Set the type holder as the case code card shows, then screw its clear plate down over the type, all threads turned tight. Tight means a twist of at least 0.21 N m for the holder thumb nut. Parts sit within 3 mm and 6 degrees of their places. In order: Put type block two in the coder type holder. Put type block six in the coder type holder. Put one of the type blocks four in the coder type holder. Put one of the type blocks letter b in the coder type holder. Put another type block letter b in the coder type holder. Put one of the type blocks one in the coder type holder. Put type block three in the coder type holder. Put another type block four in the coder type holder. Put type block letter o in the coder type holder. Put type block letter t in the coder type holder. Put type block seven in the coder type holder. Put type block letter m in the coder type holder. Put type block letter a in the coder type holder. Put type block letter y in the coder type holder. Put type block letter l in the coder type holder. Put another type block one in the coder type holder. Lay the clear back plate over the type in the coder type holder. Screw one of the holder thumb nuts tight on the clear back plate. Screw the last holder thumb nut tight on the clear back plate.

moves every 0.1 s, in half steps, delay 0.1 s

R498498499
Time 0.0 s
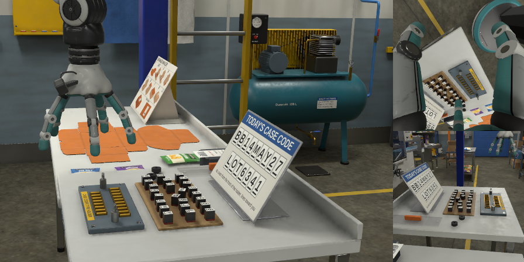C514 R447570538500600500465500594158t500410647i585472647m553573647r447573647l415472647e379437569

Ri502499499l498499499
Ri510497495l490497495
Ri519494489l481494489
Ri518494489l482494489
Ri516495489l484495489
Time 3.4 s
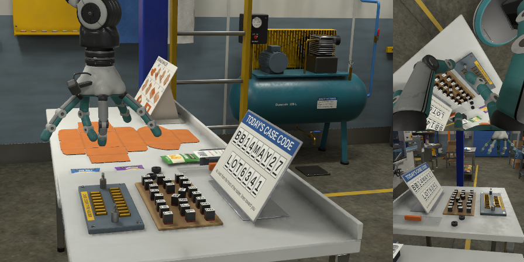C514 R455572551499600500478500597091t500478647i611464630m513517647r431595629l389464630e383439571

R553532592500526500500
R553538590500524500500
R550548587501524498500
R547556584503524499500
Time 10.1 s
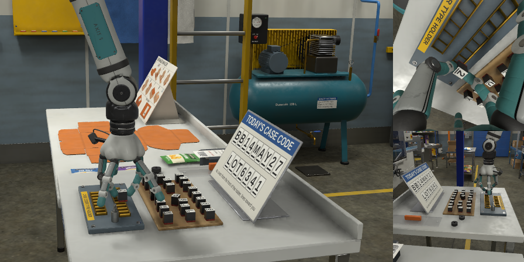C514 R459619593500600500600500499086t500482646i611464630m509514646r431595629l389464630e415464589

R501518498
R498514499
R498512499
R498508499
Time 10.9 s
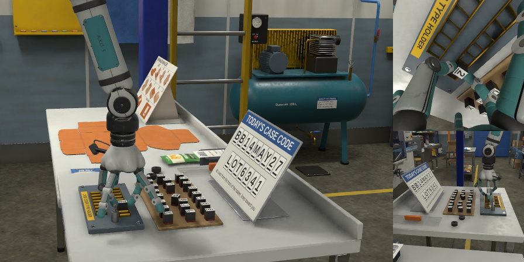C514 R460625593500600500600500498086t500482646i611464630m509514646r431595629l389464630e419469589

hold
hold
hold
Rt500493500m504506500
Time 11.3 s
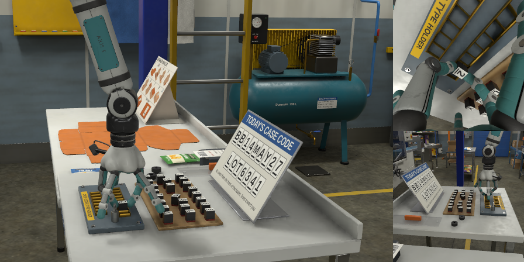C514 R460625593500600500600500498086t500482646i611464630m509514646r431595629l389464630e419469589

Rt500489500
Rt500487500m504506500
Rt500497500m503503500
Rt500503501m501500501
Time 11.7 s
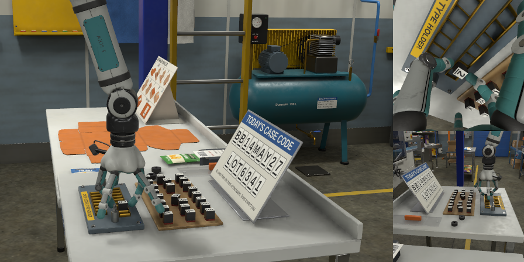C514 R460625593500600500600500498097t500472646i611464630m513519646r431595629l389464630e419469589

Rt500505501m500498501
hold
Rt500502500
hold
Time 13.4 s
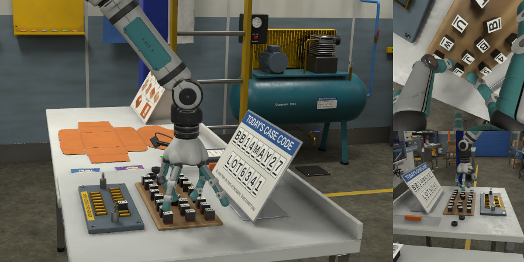C514 R500619588500600500600500495094t500476647i611464630m513518647r431595629l389464630e427484586

R553504493
R529508495
R511506498
hold
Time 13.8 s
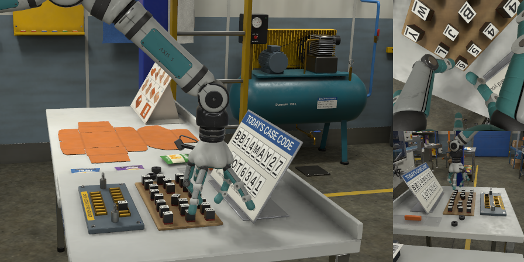C514 R513620586500600500600500494094t500476647i611464630m513518647r431595629l389464630e431496585

hold
hold
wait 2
R500498500
hold
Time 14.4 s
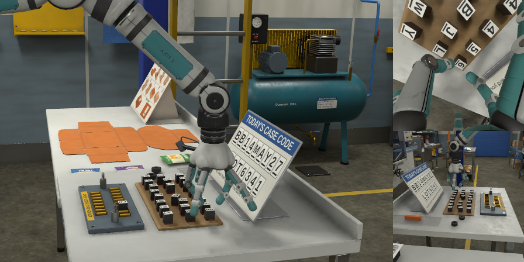C514 R513620586500600500600500494094t500476647i611464630m513518647r431595629l389464630e431496585

hold
hold
R497510503500502500500
R496522505
R495524502
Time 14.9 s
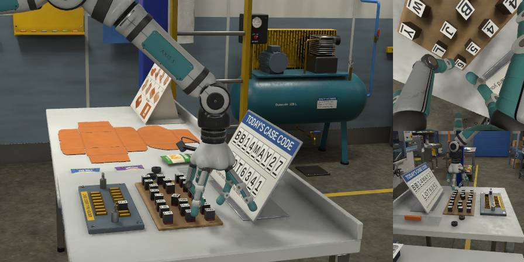C514 R513621587500600500600500494094t500476647i611464630m513518647r431595629l389464630e431497585

R496520499
R498514499
R498508499
hold
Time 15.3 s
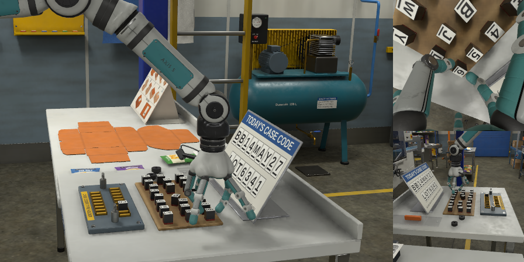C514 R513626587500600500600500493094t500476647i611464630m513518647r431595629l389464630e432501585

hold
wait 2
Rt500506500m496495500
hold
hold
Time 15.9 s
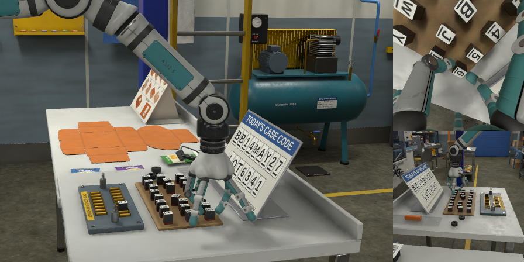C514 R513626587500600500600500493092t500477647i611464630m513517647r431595629l389464630e432501585

hold
Rt500503499m498496498
Rt500504498m497495497
Rt500505497m497494496
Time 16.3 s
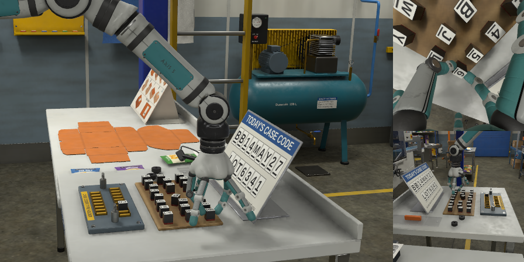C514 R513626587500600500600500493087t500481647i611464630m510515648r431595629l389464630e432501585

Rm497493496
Rt500505497m497492496
Rt500505497m497491496
hold
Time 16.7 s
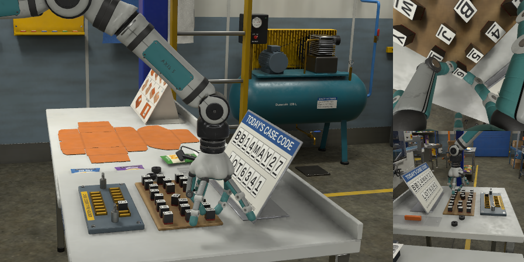C514 R513627587500600500600500493086t500482646i611464630m509514647r431595629l389464630e432501585

hold
R498480499
R494462500
R473452505
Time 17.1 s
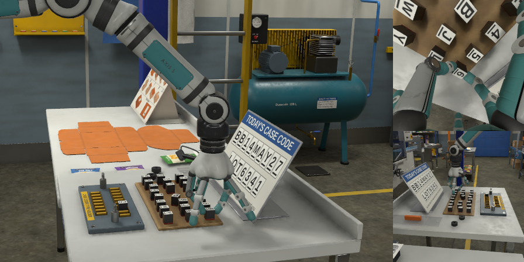C514 R513625587500600500600500493086t500482646i611464630m510514647r431595629l389464630e432500585

R445458513
R416472524
R393488528
R381496531
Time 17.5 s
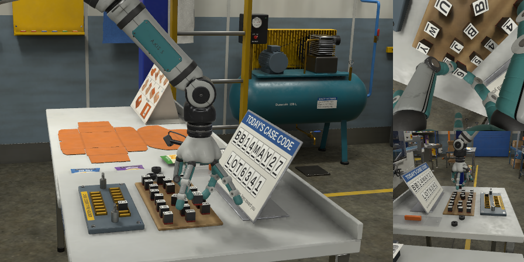C514 R502617590501600500600499493086t500482646i611464630m510514647r431595629l389464630e427485587

R379498530500498500500
R379500530
R380500528
R380498528
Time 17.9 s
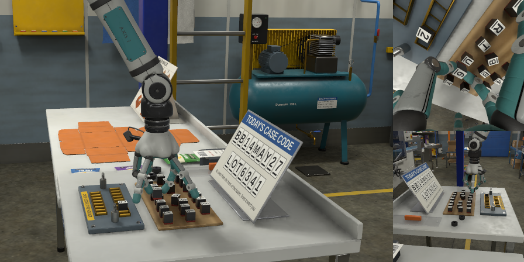C514 R477617597501600500600499494086t500482646i611464630m510514647r431595629l389464630e419470591

R382498529501498503500
R393500527
R410502522
R434502513
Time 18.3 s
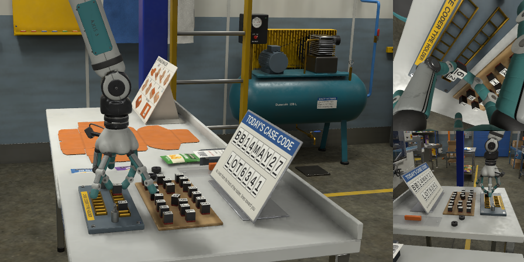C514 R453617603501600500600499495086t500482646i611464630m510514647r431595629l389464630e412461596

R457504508
R480504504
hold
R499498497
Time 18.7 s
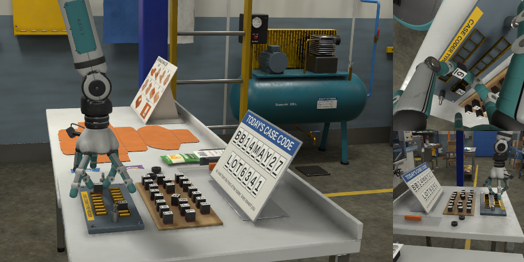C514 R443618606501600500600499495086t500482646i611464630m510514647r431595629l389464630e410459598

hold
hold
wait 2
R499500497
hold
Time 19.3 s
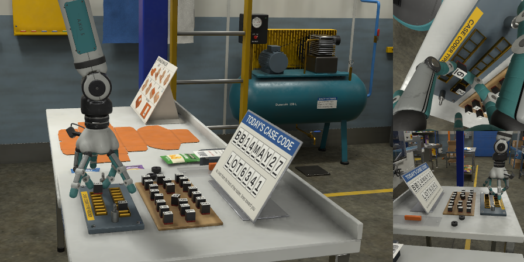C514 R443618606500600500600500495086t500482646i611464630m510514647r431595629l389464630e410459598

hold
hold
R499508496
R499520496
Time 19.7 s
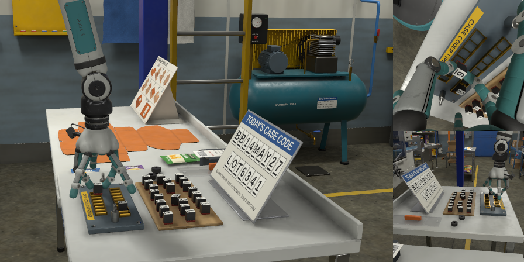C514 R443618605500600500600500495086t500482646i611464630m510514647r431595629l389464630e410459598

R499522496
R499518497
R499512497
R499510497
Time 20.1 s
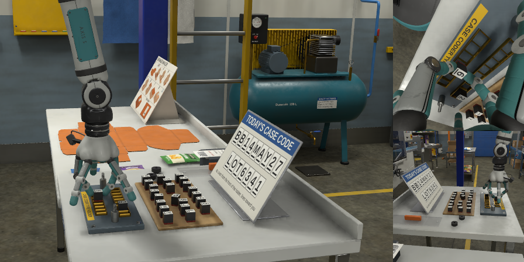C514 R443623605500600500600500495086t500482646i611464630m510514647r431595629l389464630e413463598

R499508497
R498506499
R498504499
hold
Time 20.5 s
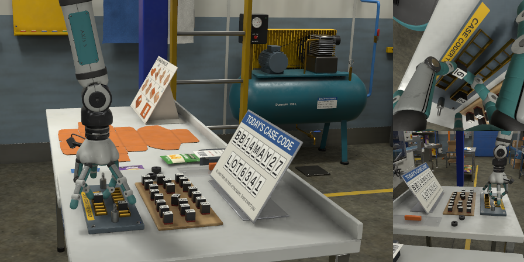C514 R443625605500600500600500495086t500482646i611464630m510514647r431595629l389464630e414464599

hold
hold
Rt500493500m504506500
Rt500489500
Rt500487499m504506500
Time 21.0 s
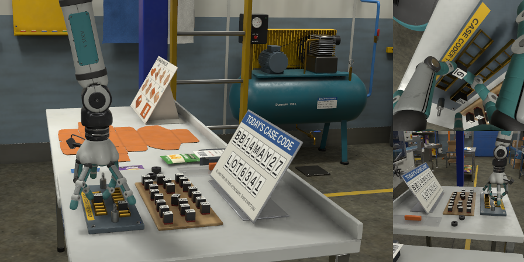C514 R443625605500600500600500495087t500480646i611464630m510514647r431595629l389464630e414465599

Rt500496500
Rt500503501m501500500
Rt500506501m500499500
hold
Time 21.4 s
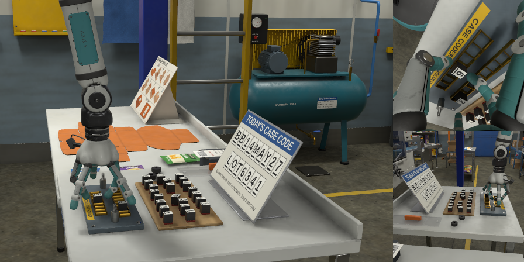C514 R443625605500600500600500495098t500471646i611464630m514520647r431595629l389464630e414465599

Rm499499500
hold
hold
R499484497
R503470499
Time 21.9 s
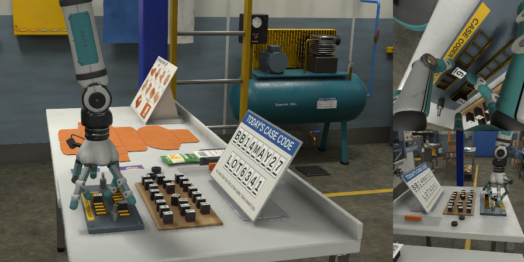C514 R443625605500600500600500495094t500475646i611464630m513518646r431595629l389464630e414465599

R528468504
R556474509
R583484512
R597494514
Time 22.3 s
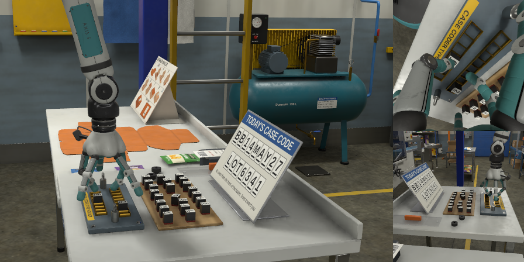C514 R449619606500600500600500495094t500475646i611464630m513518646r431595629l389464630e412462598

R602498516
R602498516
R602498516
R602498516498502499500
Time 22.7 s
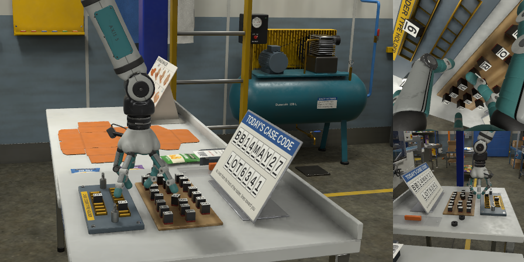C514 R471619610500600500600500495094t500475646i611464630m513518646r431595629l389464630e418469599

R600498516
R598498515
R591498512
R576500512
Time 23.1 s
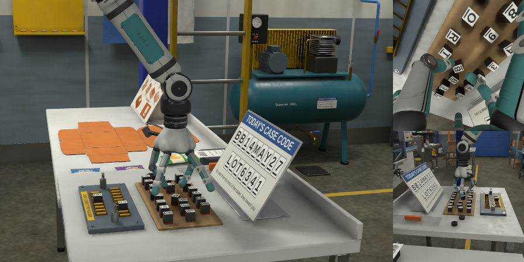C514 R493619613499600499600501494094t500476646i611464630m513518646r431595629l389464630e424482600

R550504509
R528508504
R512506502
hold
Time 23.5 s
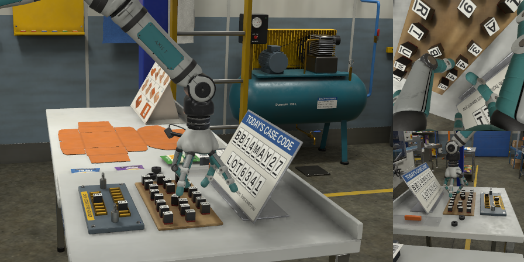C514 R505620615499600499600501494094t500476646i611464630m513518646r431595629l389464630e428492600

R498498499
hold
R499500497
R498510499
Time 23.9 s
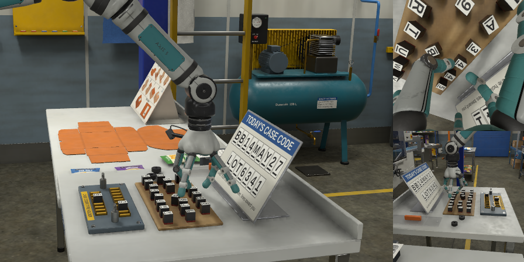C514 R506620615500600499600500494094t500476646i611464630m513518646r431595629l389464630e428493600

R497522501500502500500
R495524502
R496518501
R498512499
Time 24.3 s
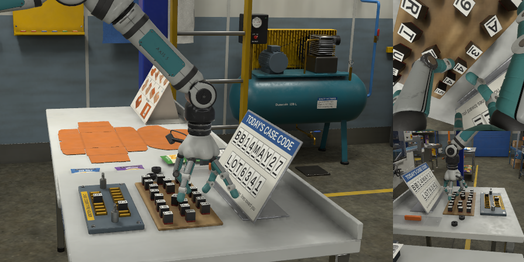C514 R505624616500600499600500493094t500476646i611464630m513518646r431595629l389464630e429495601

R499508497
R499504497
hold
hold
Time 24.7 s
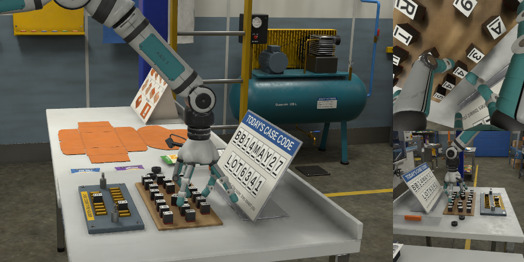C514 R505627616500600499600500493094t500476646i611464630m513518646r431595629l389464630e429497601

hold
Rt500506500m496495500
hold
Rm497496500
Rt500502500
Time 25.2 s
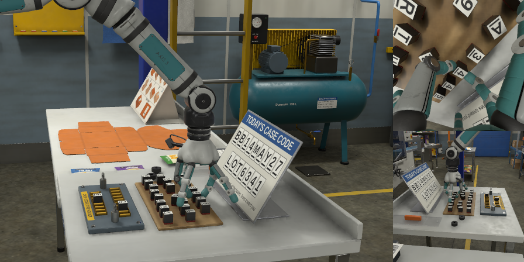C514 R505627616500600499600500493088t500480647i611464630m510515647r431595629l389464630e429497601

Rt500503500m498497499
Rt500504500m498495499
Rt500505499m497494498
Rt500505498m497493497
Rt500505497m497492496
Rt500505496m497492495
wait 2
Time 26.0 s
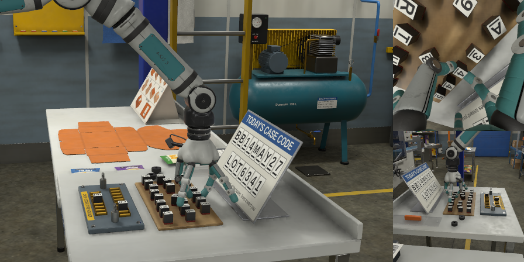C514 R505627616500600499600500493086t500482647i611464630m510514647r431595629l389464630e429497601

R498482499
R496464499
R482454492503500499500
R457456483
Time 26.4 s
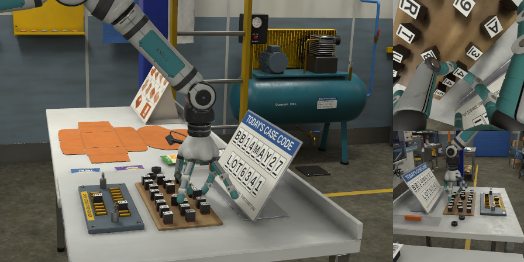C514 R505623616500600499600500493086t500482646i611464630m510514647r431595629l389464630e429494601

R429468473
R407486468
R396496464
R397498462
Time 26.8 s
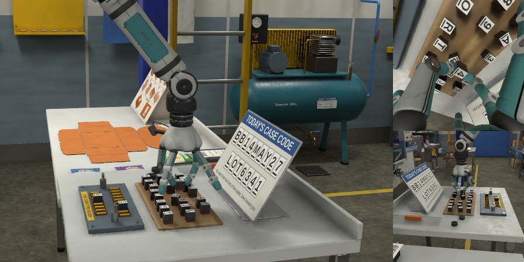C514 R492617611501600500600499493086t500482646i611464630m510514647r431595629l389464630e423479598

R397498462
R397500462
R397500462
R399498463
